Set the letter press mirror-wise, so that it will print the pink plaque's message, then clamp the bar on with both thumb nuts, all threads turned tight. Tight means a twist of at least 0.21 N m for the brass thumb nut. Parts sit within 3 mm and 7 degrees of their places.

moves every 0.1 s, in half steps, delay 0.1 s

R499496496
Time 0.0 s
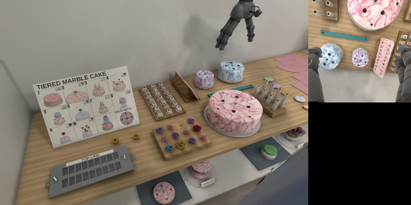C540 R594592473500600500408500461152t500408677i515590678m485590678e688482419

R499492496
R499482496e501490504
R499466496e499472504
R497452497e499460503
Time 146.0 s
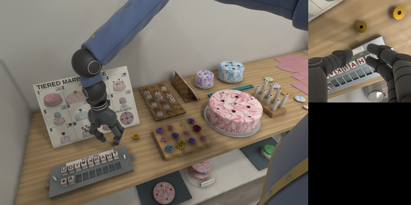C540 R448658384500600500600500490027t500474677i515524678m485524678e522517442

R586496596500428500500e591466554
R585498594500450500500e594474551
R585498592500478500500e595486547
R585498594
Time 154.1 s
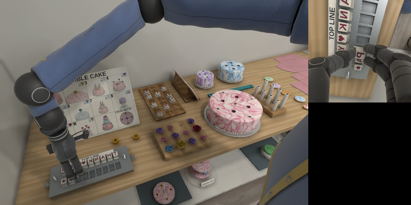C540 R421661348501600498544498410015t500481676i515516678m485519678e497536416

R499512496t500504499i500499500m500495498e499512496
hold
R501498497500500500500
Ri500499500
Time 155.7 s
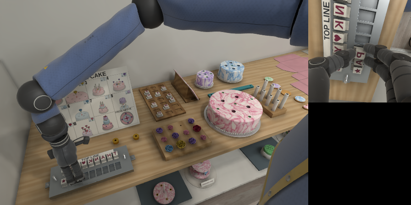C540 R420665348501600498544498410015t500481677i515517678m485519678e496539415

R501506496
R501508497
R502510499
R502508499
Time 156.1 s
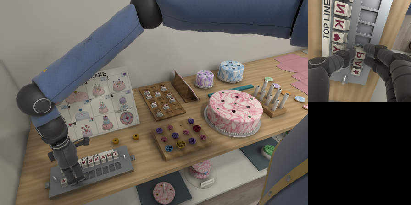C540 R421667347500600499548499412015t500481677i515517678m485519678e495539414

R501504497
hold
hold
Rt500503499m500496499
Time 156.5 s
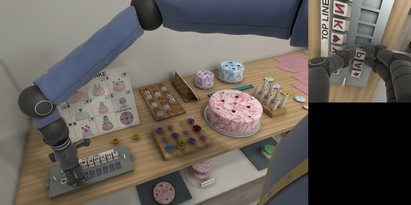C540 R421668348500600499548499412015t500481677i515517678m485519678e495540414

Rt500501500i500499500m500499500
Rt500499500i500501500m500501500
Rt500498500i500502500m500502500
Rt500497500i500504500m500503500
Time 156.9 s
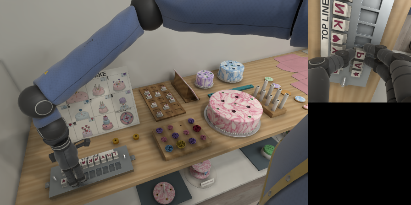C540 R421668348500600499548499412017t500479677i515517678m485521679e495540414

Rt500496500i500505500m500504500
Rt500496500i500505500
hold
Ri500502500
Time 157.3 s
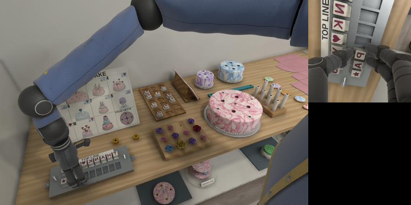C540 R421668348500600499548499412026t500475677i515523678m485524679e495540414

hold
Rm500499500
hold
R501496497
R502482499
R505464503
R514448512
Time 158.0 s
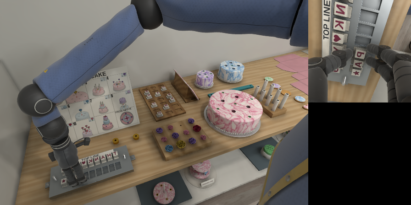C540 R421666348500600500548499412027t500474677i515524678m485524679e496539414

R528442527
R549450554
R571468576499500498500e564472574
R582486591
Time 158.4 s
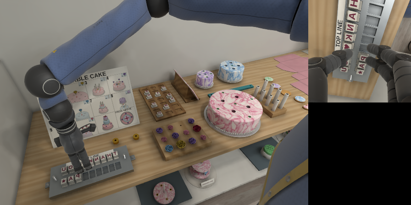C540 R429656357500600500548500412027t500474677i515524678m485524679e502533423

R585492594
R585498592
R585498592e591492573
R585498594e596490570
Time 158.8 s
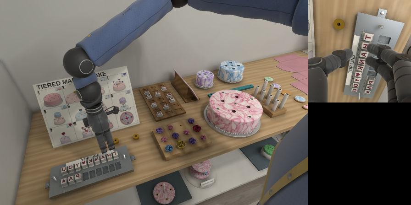C540 R446655377500600499548499412027t500474677i515524678m485524679e520529440

R587498594e601490566
R585494592e604492561
R585498594e606494556
R586498596e612494552
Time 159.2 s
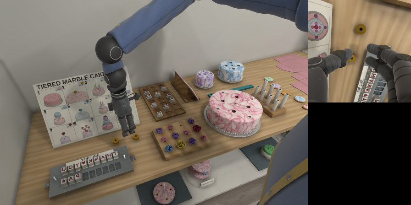C540 R465655398500600499548499412027t500474677i515524678m485524679e542527455

R585498594e612492546
R583498595
R580496596500498500500
R568498598500482500500
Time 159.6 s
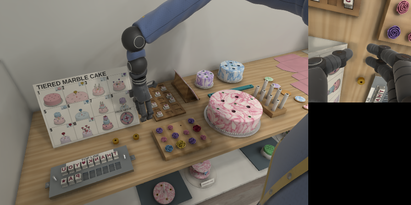C540 R483655419500600499548499412027t500474677i515524678m485524679e567525465

R549496600502464499500e577484517
R525496591502444499500
R508498577502430499500
R496498573502422499500
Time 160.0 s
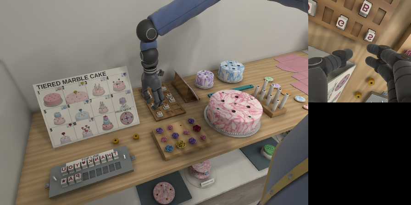C540 R492655439500600499572499431027t500474677i515524678m485524679e584522469

R492498574503418501500e502480499
R489496575503416501500
R487496576503416501500
R486498574503418501500
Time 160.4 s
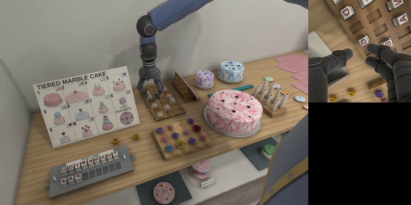C540 R490655456501600500599499484027t500474677i515524678m485524679e585518469

R487502576503422501500
R486516574501436502500
R489528563500454500500e480526498
R492538540502478499500e490542501
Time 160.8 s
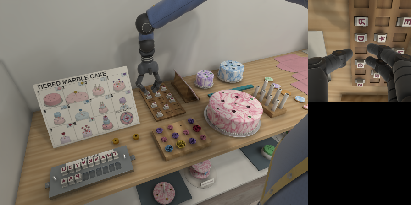C540 R487658472500600499594500535027t500474677i515524678m485524679e582517468

R497532516503494501500
R501516502
hold
hold
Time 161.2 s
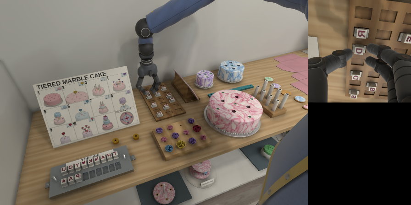C540 R486664476500600500591500540027t500474677i515524678m485524679e581522468

hold
hold
hold
hold
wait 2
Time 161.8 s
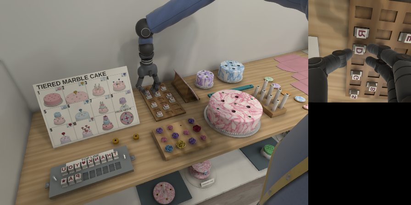C540 R486663476500600500592500540027t500474677i515524678m485524679e581522468

hold
R499506496
R499514496
R499520496499500498500
R501518496
R501514496
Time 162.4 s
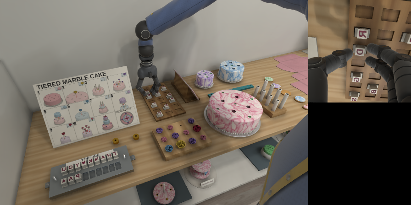C540 R486666476500600500592500540027t500474677i515524678m485524679e579524468

R501508497
R499502498
hold
hold
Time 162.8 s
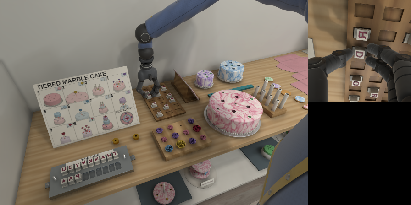C540 R486669476501600500592499540027t500474677i515524678m485524679e579526468

hold
Rt500506500i500495500m500494500
hold
R501498497t500506500i500495500m500494500
Rt500501500i500495500m500498500
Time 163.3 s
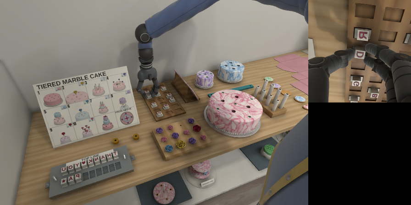C540 R486669476501600500592500540019t500479677i515520678m485520679e578526468

Ri500495500m500499499
Rt500504498i500499499m500496498
Rt500507497i500498498m500494498
Rt500507498
hold
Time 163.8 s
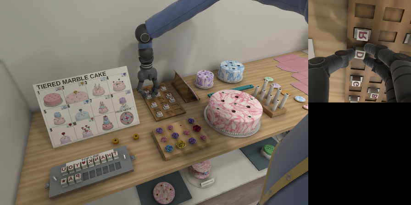C540 R486669476501600500592500540016t500480676i515518678m485519678e578526468

Rt500505499
hold
hold
R501488496
R500472494
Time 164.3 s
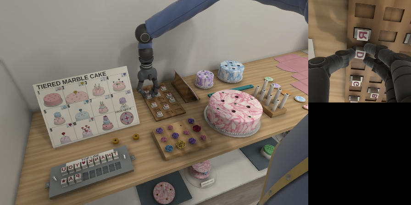C540 R486669476501600500592500540016t500480677i515518678m485519679e578526468

R503452484
R507436470
R515440443
R521456409e518480503
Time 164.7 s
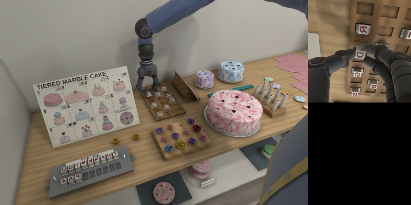C540 R486661473500600500592500540016t500480677i515518677m485519679e582521468

R527476384t500506498i500497500m500494498e513492502
R528488373m500493498e504498501
R521498371t500507498i500496499e494506500
R505496368e469506495
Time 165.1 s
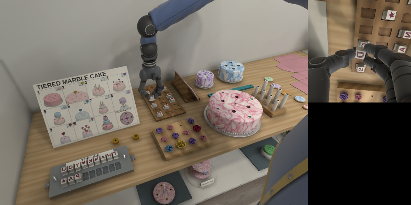C540 R491655451500600501592500540015t500480677i515518678m485519679e586518469

R483498371e442508489
R456498378i500497499e416510481
R434500387t500504498i500499499m500494498e399514474
R421498393e393508469
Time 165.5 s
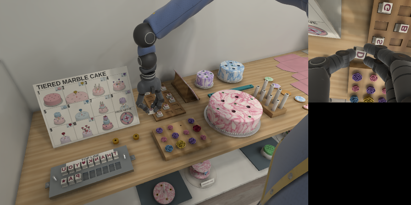C540 R488655425500600501592500540015t500481677i515517678m485519679e573519466

R419496398498518501500e390514460
R419498398500548500500i500499500e393524457
R418498396500572500500t500505498i500498500e399534455
R416494397500580500500t500506498m500493498
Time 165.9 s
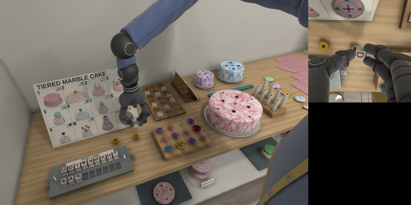C540 R471656403501600500597499525015t500481677i515517677m485519679e550522458

R419500398499580498500i500497499
R417498399500578500500
R417498399500580500500e410536437
R416498397498580501500e410526430
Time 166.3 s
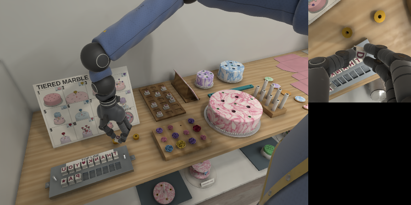C540 R453655381502600499595498468015t500481676i515517678m485519679e528529446

R419500398498578501500e408502423
R422502401501576502500e416504422
R432512413501564502500e428526429
R446528431498542501500
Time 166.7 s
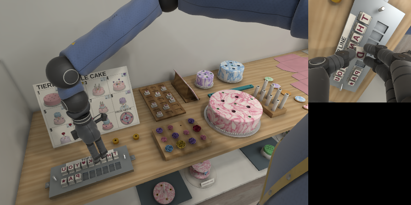C540 R435656360501600498562498421015t500481676i515517678m485519679e508531430

R464540455498522501500
R482540478
R495528491501502502500
Ri500498500
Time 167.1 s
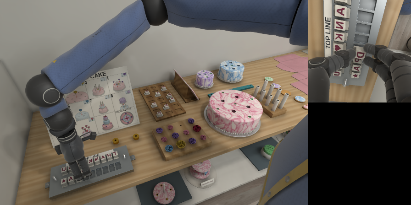C540 R427663350501600497544497410015t500481676i515517678m485519679e500539420

Rt500504499i500499500
R501498497501500502500
Rm500494498
hold
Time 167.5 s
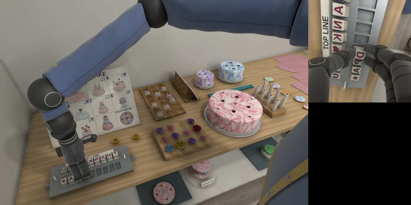C540 R427665349501600497544497410015t500480677i515517678m485519679e500540420

hold
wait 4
R501500497500492500500
R500500500499486503500
R500502500499490503500
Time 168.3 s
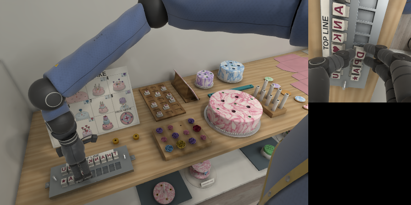C540 R427666350500600497546497411015t500480677i515517678m485519679e501540420

R502504499
R501506497
R499506498
R501506497
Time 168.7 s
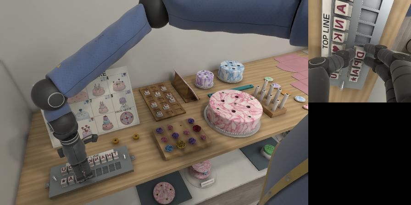C540 R427667350499600497550497413015t500480677i515517678m485519679e501541421

R501506497
R501504497
hold
hold
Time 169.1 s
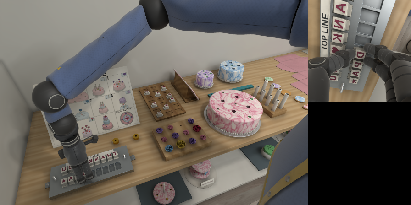C540 R427668350499600497550497413015t500480677i515517678m485519679e501542421

hold
Rt500503499m500497499
Rt500501500i500500501m500499500
Rt500498500i500502500m500501500
Rt500497500i500503500m500503500
Rt500496500i500504500m500504500
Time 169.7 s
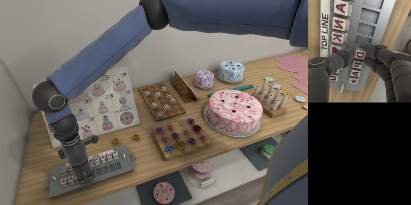C540 R427668350499600497550497413017t500480677i515518679m485520679e501542421

Rt500496500i500505500m500505500
Rm500503500
Rm500501499
hold
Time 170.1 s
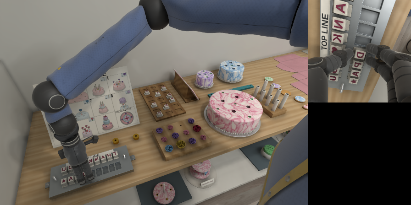C540 R427668350499600497550497413026t500475677i515523678m485524679e501542421

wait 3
R501488497
R504474499
R514460510500498500500
R530452528500494500500
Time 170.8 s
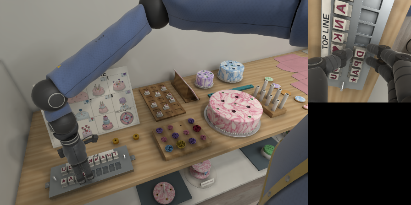C540 R427666350499600497550497413027t500475677i515524678m485524678e502541421

R550458549500486500500e544462551
R568474568502474499500
R581486581502466499500
R589494587501464497500
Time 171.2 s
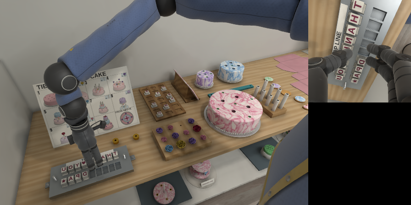C540 R436658360499600497559498419027t500475677i515524678m485524678e511533432

R590496589499464498500e584478570
R592498588499462498500e589474568
R592498588502462499500
R590496590502462499500
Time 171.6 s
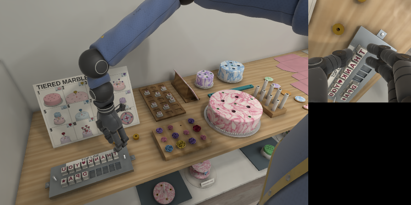C540 R456658379500600497578498438027t500475677i515524678m485524678e529528447

R590498590502462499500
R586498590502464499500e600482548
R583498595501464497500e603482544
R575496600499464498500e603486538
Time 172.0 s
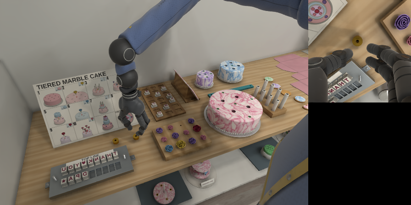C540 R475658400500600499592499462027t500475677i515524678m485524678e552524459

R566496607500462500500e603484534
R561498611503462501500e597484527
R557498612502462499500e592486523
R556496614502462499500e588490518
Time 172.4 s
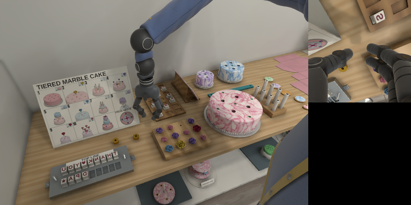C540 R489658422501600499599499489027t500475677i515524678m485524678e573520467

R555496612503462501500e593502516
R557498612503464501500e595522513
R556496614503464501500
R557496612502462499500
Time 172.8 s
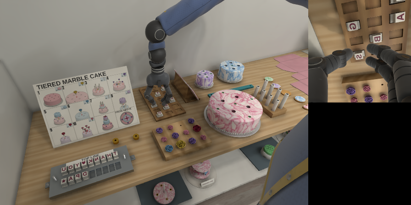C540 R501658447500600499599500516027t500475677i515524678m485524678e594520470

R552500603502468499500
R544506589502476499500e556518503
R532516567503486501500
R522526543e519530500
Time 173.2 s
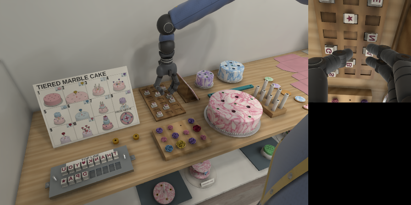C540 R512659470500600499592500538027t500475677i515524678m485524678e608521471

R511524522
R504510505
hold
hold
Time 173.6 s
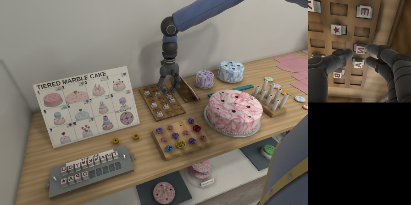C540 R516664476500600500591500540027t500475677i515524678m485524678e611525471

hold
hold
hold
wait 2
R499496496
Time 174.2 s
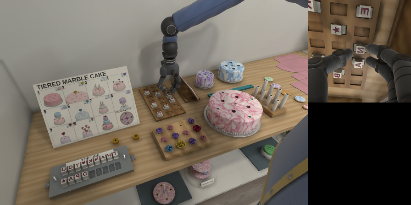C540 R516664476500600500592500540027t500475677i515524678m485524678e611525471

hold
hold
hold
R502506499
R504516501
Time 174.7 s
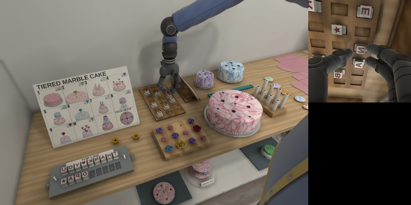C540 R515664476500600500592500540027t500475677i515524678m485524678e611525471

R504520499
R501518497
R501512497
R501508497
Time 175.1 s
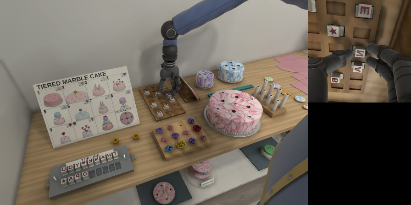C540 R516668477500600500592500540027t500475677i515524678m485524678e610527471

hold
hold
hold
Rt500506500i500495500m500495500
R499498498498500501500
